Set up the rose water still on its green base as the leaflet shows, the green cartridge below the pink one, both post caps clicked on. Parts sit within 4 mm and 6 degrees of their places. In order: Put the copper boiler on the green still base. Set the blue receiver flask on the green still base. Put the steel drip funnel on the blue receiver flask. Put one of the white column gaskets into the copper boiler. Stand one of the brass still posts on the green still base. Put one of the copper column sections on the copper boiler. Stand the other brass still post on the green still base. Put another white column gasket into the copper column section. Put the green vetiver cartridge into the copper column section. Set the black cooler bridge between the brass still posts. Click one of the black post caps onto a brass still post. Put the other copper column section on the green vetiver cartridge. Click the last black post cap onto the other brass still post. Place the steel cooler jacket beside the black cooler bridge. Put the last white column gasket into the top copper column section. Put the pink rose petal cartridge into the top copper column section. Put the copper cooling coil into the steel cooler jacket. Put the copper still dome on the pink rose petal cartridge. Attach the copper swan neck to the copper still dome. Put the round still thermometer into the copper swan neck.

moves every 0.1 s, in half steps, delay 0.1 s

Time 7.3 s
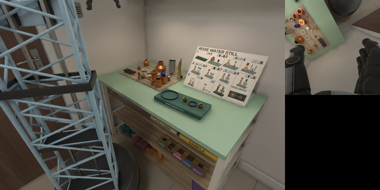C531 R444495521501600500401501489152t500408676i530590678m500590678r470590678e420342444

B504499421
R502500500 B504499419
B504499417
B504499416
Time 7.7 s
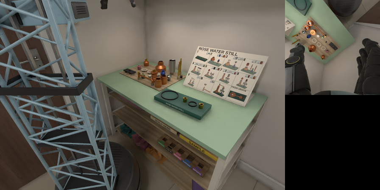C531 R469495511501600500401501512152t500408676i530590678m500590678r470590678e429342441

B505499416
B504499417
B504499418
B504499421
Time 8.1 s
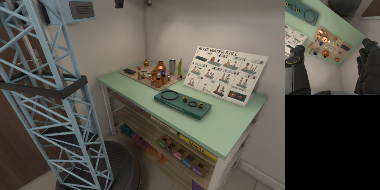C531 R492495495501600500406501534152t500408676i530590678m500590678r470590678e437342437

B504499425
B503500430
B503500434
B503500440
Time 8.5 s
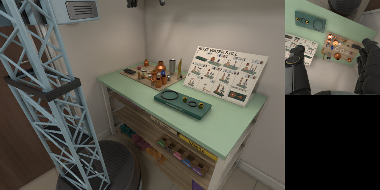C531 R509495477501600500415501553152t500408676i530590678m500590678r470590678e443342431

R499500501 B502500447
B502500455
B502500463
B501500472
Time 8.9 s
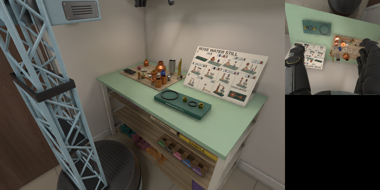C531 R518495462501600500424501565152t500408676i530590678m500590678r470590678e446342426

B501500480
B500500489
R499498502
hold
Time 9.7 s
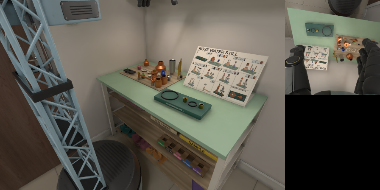C531 R520495458501600500427501568152t500408676i530590678m500590678r470590678e448342424

hold
R500502500
R500508500e500508500
R500518500e500518500
R500528500e497528500
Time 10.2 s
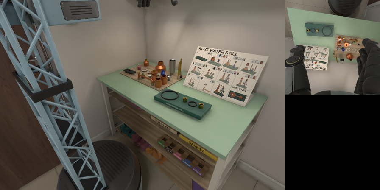C531 R520495458501600500427501568152t500408676i530590678m500590678r470590678e448342424

R500536500e497536500
R500544500e500544500
R500550500e506548499
R500556500e510548500
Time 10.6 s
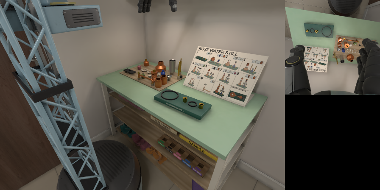C531 R520502458501600500427501568152t500408676i530590678m500590678r470590678e448349424

R500552500e506546499
R500548500e503546500
R500544500e500544500
R500542500e499544502
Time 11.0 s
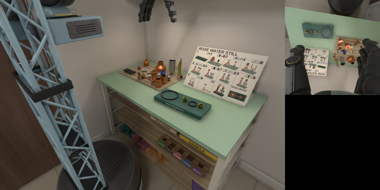C531 R520513458501600500427501568152t500408676i530590678m500590678r470590678e449359424

R500544500e499544502
R500542500e497544500
R498544499e500544500
R500542500e500544500
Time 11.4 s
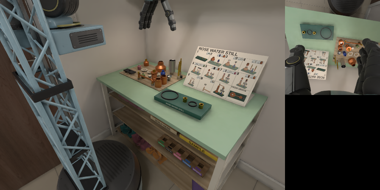C531 R520522457501600500427501568152t500408676i530590678m500590678r470590678e449368424

R500542500e500544500
R500542500e498544499
R500544500e500544500
R500544500e500544500
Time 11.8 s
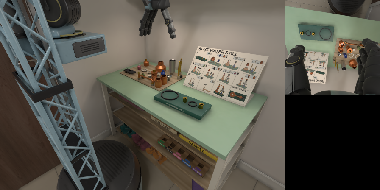C531 R520531457501600500427501568152t500408676i530590678m500590678r470590678e449376424

R500544500e500544500
R500544500e500544500
R500542500e498544499
R500546500e500544500
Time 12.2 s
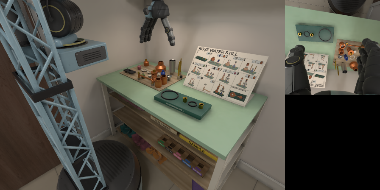C531 R520540457501600500427501568152t500408676i530590678m500590678r470590678e449385424

R500544500e500544500
R500542500e499544502
R500540500e497544500
R499544502e498544499
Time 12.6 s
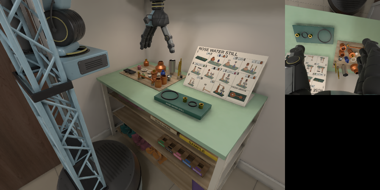C531 R520548457501600500427501568152t500408676i530590678m500590678r470590678e449394424

R500546500e500546500
R500544500e497546500
R500538500e493544500
R498530499e488540499
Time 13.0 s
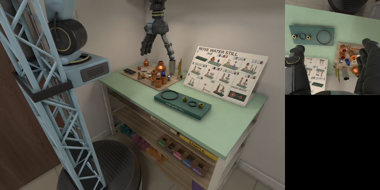C531 R520557458501600500427501568152t500408676i530590678m500590678r470590678e449403424

R500522500e493528500
R500512500
hold
hold
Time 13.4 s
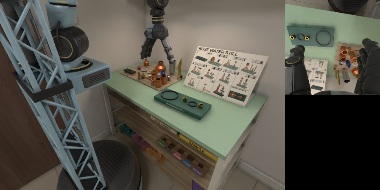C531 R520562458501600500427501568152t500408676i530590678m500590678r470590678e447409424

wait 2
Ri500503499r500503499
Ri500512494r500512494
Ri500520490r500520490
Ri500528482r500528482
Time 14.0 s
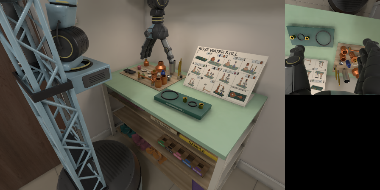C531 R520562458501600500427501568152t500408676i530594677m500590678r470594677e448409424

Ri500522485r500522485
Ri500515488r500515488
Ri500508494r500508494
hold
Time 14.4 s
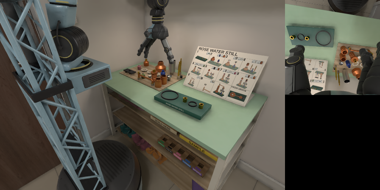C531 R520562458501600500427501568152t500407676i530621660m500590678r470621660e448409424

hold
R501504516t500504500m500496500
R506512539501502498500t500507500m500493500
R509520566502506497500t500510500m500490500
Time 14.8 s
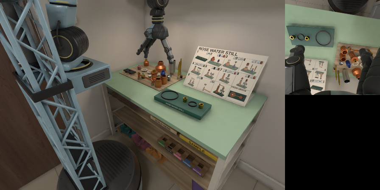C531 R520562458501600500427501568152t500408676i530625657m500589678r470625657e448409424

R511526584504512498500t500511500m500490500
R512528597506516495500t500510499m500490499
R513530605507518493500t500508499m500490499
R512532610507520493500t500507500m500489500
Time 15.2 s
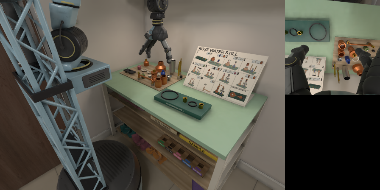C531 R523567474503600502432501574132t500421676i530625657m500576679r470625657e457412429

R514532611507520493500t500506500m500489500
R515532609509520491500t500507500m500489500
R514530611509520491500t500507500m500489500
R512530610507520490500t500508500m500489500
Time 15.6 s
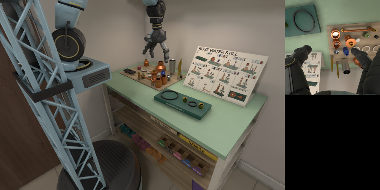C531 R525574496508600506443500582111t500428676i530625657m500563678r470625657e466417440

R514534611507520490500t500508499m500488500
R513532608507520490500t500509500m500488500
R515530607507520490500t500509500m500495500
R515530607505518489500t500509500m500495500
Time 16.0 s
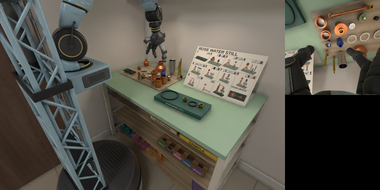C531 R528580519514599508456499590089t500437676i530625657m500549678r470625657e471423456

R513532608505518489500t500509500m500497500
R514532611505520489500t500509500
R515530609505520489500t500509500
R515530609504520488500t500501500m500496500
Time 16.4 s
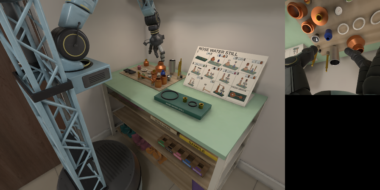C531 R531586541521597509468498595075t500446676i530625657m500545678r470625657e471431475

R515532609504520488500t500504500i500497502m500490499r500497502
R513532605504518488500t500502500i500499500m500499500r500499500
R512528600504516488500i500501499m500499500r500501499
R511524587503512490500t500503500m500505501
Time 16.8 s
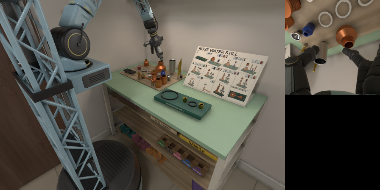C531 R534593563529595507482498598065t500451676i530622659m500539678r470622659e467442494

R510518571502508494500
R509514546m500503500
R505504521
R501500506
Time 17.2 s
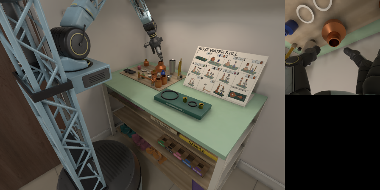C531 R536597577533594506488498599067t500453676i530625656m500543678r470625656e465451505

hold
hold
R501500498
hold
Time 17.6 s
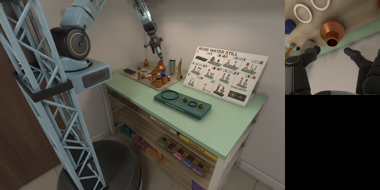C531 R536597578533594507488497599067t500453676i530625657m500544678r470625657e465451506

R502498497
hold
hold
hold
R502524504
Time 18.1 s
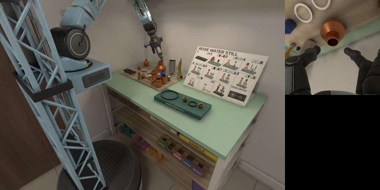C531 R536597578533594507488497599067t500453676i530625657m500544678r470625657e465451506

R504546508
R504562505
R502554504
R501542498
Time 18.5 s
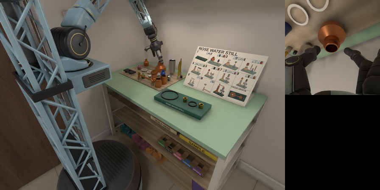C531 R537606579533594506488498599067t500453676i530625657m500544678r470625657e466456509

R500530500
R500516500
hold
hold
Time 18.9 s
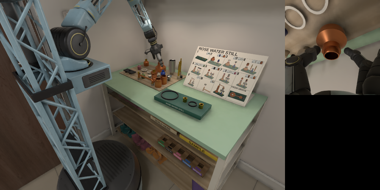C531 R537611579533594507488497599067t500453676i530625657m500544678r470625657e467460512

hold
hold
R500500500
R499500502
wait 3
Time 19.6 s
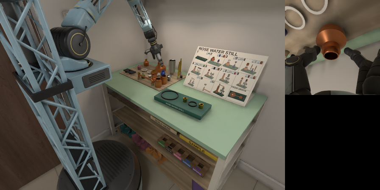C531 R537611579533594507488497599067t500453676i530625657m500544678r470625657e467460512

Rt500502500m500498500
Rt500505500m500495500
Rt500509500m500491500
Rt500511500m500489500
Rt500504500m500498500
R500500500t500502499i500498502m500497499r500498502
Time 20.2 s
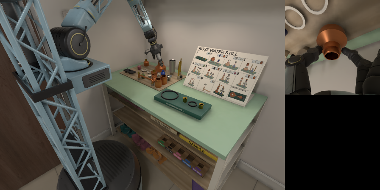C531 R537611579533594507488497599051t500461676i530625657m500535678r470625657e467460512

Rt500505498i500494505m500491497r500494505
Rt500510497i500493506m500484496r500493506
Ri500493506r500493506
R500494500t500512497i500492506m500483496r500492506
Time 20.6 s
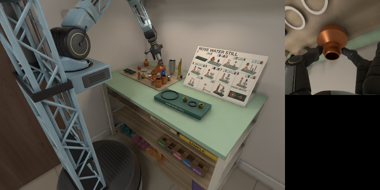C531 R537611579533594507488497599048t500462675i530620661m500534677r470620661e467461512

R500488500i500492506r500492506
R500480500i500492506r500492506
R498476499t500512498i500492505r500492505
R500468500i500492505r500492505
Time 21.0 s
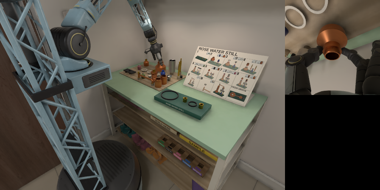C531 R537609579533594507488497599048t500462675i530611668m500533677r470611668e467460512

R500462500i500495503r500496503
R501472498i500495503r500495503
hold
Rr500501499
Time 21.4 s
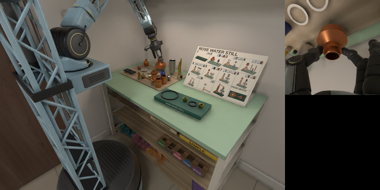C531 R537604579533594507488497599048t500463676i530604673m500534677r470604673e466456509

R500498500
hold
R497490488500502500500
R492478470
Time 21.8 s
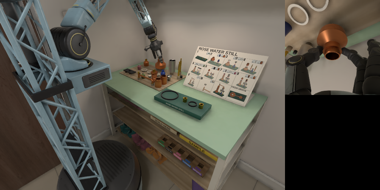C531 R537604579533594507488497599048t500463676i530602674m500534677r470602674e466456509

R487462446500506500500
R484450430500512500500
R482446418500518500500
R484444410500522500500
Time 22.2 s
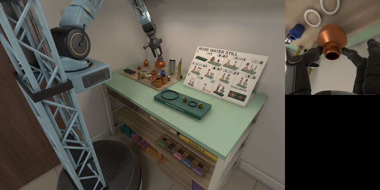C531 R534596568534594505494497600048t500463676i530602674m500534677r470602674e463448504

R491446403497526500500
R502452398497530500500
R512460398499530502500
R521468395499530502500
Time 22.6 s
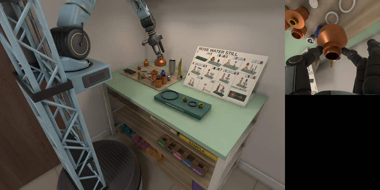C531 R533586548534594499512497599048t500463676i530602674m500534677r470602674e456437494

R528476392499530502500
R528486392499530502500
R522496390499530502500
R515504390497530500500
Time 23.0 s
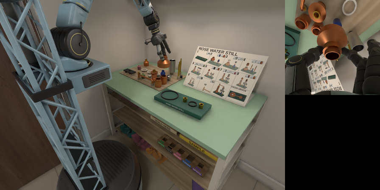C531 R538583526532594493532496595048t500463676i530602674m500534677r470602674e456430486

R510510389497532500500
R505516393499530502500
R505518390499530502500
R503520389499530502500
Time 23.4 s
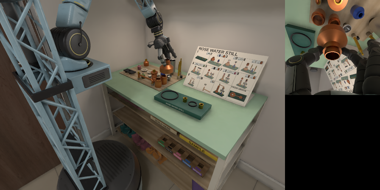C531 R540585504529595486551497586048t500463676i530602674m500534677r470602674e457428481

R501522392500530500500
R501524392500528500500
R501526392500528500500
R501526392499528502500
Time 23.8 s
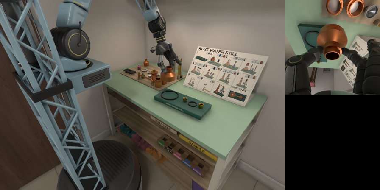C531 R540590482526595481568497574048t500463676i530602674m500534677r470602674e461428478

R500526397499524502500
R501524402497520500500
R501520417498514499500
R501516434500508500500
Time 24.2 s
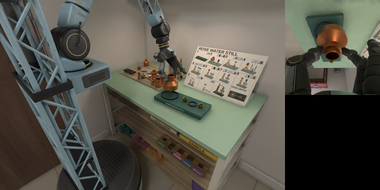C531 R541596461522595476579497562048t500463676i530602674m500534677r470602674e468430476

R501510454500504500500
hold
R500500497
hold
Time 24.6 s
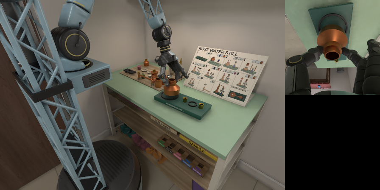C531 R541598453521595476580497560048t500463676i530602674m500534677r470602674e472431473

hold
R494508508498500499500
R490518517497500498500
R490524517495500497500
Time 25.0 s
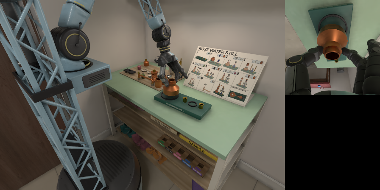C531 R540599454522595476580497560048t500463676i530602674m500534677r470602674e472431475

R493522510
R496516502
R500514500
R500512500
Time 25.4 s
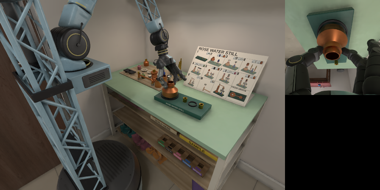C531 R539604456523594474580497560048t500463676i530602674m500534677r470602674e472436482

R500512500
hold
R500502500
hold
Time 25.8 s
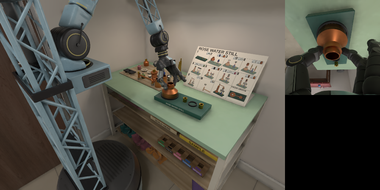C531 R539606456523594474580497560048t500463676i530602674m500534677r470602674e473437484

hold
Rt500509498i500499500m500487497r500504497
R500498500t500503499m500495499r500502499
R500496500t500499500i500501500m500501500r500501500
Ri500501500
R500494500t500499500m500501500
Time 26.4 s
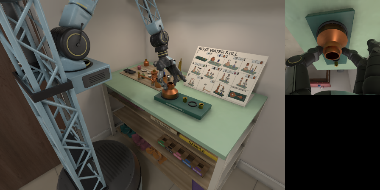C531 R539606456523594474580497560050t500462676i530602674m500535678r470602674e473437483

R500492500t500499500r500499500
R500484500t500497500i500504497m500503500r500504498
R498478499t500493500i500510493m500507500r500510493
R498470499t500492500i500513492m500508500r500515490
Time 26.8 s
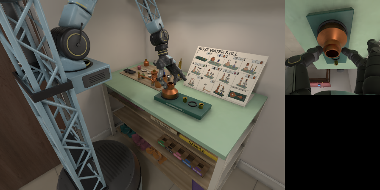C531 R539603456523594474580497560054t500460676i530603673m500537678r470604673e472436482

R500464500t500494500i500515489r500512491
R500458500t500497500i500513490r500512491
R500456500i500510492r500506495
R500470500r500505496
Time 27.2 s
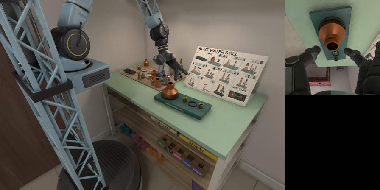C531 R539596456523594474580497560067t500454676i530620661m500544678r470617664e468431478

Ri500503497r500505496
Rr500504496
R500500500i500501499r500504496
Ri500505496r500504496
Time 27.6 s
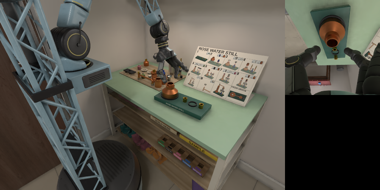C531 R539593456523594474580497560067t500454676i530621660m500544678r470621660e465429476

R498498513500498500500t500504500i500504496m500497500r500504496
R494496535502494501500t500507500m500493500r500504496
R491494560503486502500t500510500m500490500
R490494572507476505500t500512500m500489500
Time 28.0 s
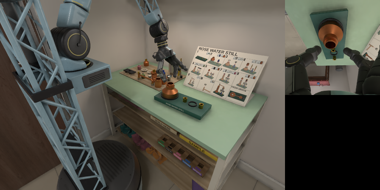C531 R539593461523594475578497562059t500457676i530624657m500540678r470620661e464428476

R493496579508468506500t500504500m500498500
R496500581510464507500t500504499i500498502m500495499r500503497
R497504584510462510500t500501500i500501500m500499500r500505496
R497504584509464511500t500505500m500496500
